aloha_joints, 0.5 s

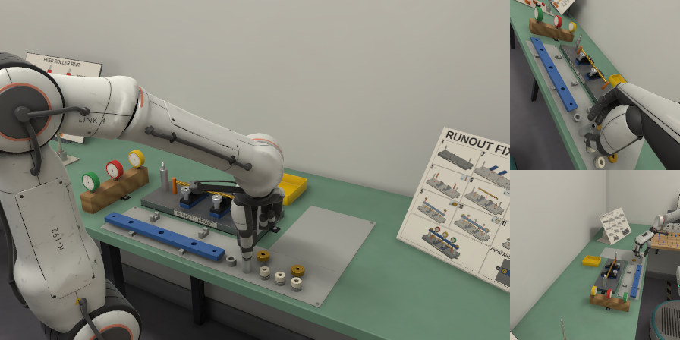R joints 21 -14 135 31 49 -93, 468 -30 53, 0 0 -100, 87 50 0, 28, tips 21 42 177, 34 91 178, 9 91 178, -14 57 94, -30 55 85. Torso joints 373. Base. Camera -307 -487 651, 79 45 -42, 49 -87 0
[0.365, -0.241, 2.361, 0.545, 0.861, -1.624, 0.21, 0.021, 0.042, 0.177, 0.034, 0.091, 0.178, 0.009, 0.091, 0.178, -0.014, 0.057, 0.094, -0.030, 0.055, 0.085, 0.373, 0.000, 0.000, 0.000]

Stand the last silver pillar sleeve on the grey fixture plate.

[0.365, -0.240, 2.363, 0.550, 0.855, -1.627, 0.12, 0.021, 0.048, 0.177, 0.034, 0.084, 0.178, 0.009, 0.086, 0.178, -0.014, 0.057, 0.093, -0.030, 0.055, 0.085, 0.373, 0.000, 0.000, 0.000]
